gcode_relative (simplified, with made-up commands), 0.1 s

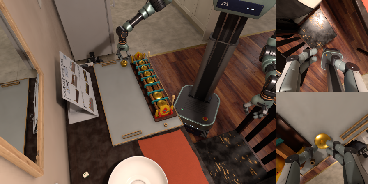R 305 -658 828, 0 0 -100, 9 -100 0, 22, tips 0 -20 145, 12 19 147, -12 19 147. L 523 259 967, -1 1 -100, 8 -100 -1, 24, tips 0 21 145, 12 -20 147, -12 -20 146. Base. Camera 1272 -36 1800, -56 -29 -77, -46 89 0

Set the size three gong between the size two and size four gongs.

T1 G91 G1 X0.0 Y0.0 Z-4.0 A0.0 B0.0 C0.0 S21.8
T2 G91 G1 X0.0 Y0.0 Z0.0 A0.0 B0.0 C0.0 S24.2
